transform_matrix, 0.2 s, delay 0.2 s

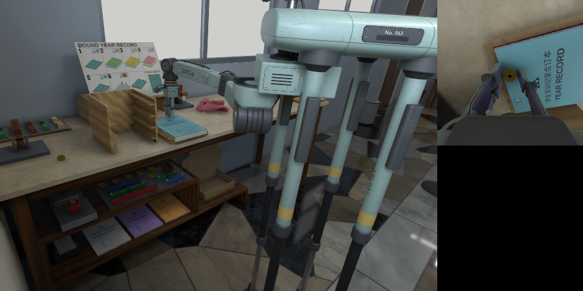R 603 -551 61, 0 0 -100, -51 86 0, 32. Base. Camera 300 802 521, 3 -91 -42, -100 -6 6
matrix: -0.861 -0.509 0.003 0.603 -0.509 0.861 0.003 -0.551 -0.004 0.002 -1.000 0.061; gripper: 0.032
base: 0.000 0.000 0.000

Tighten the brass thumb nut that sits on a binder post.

matrix: -0.172 -0.985 0.001 0.603 -0.985 0.172 0.004 -0.551 -0.004 0.000 -1.000 0.061
